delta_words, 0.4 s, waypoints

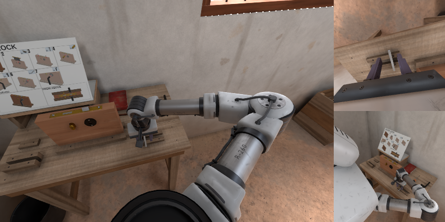R -98 567 359, -2 100 9, -97 0 -25, 42. Base. Camera 642, 0 73 69, 100 0 0

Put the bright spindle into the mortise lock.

R down 13 tipaway 0 B500500500
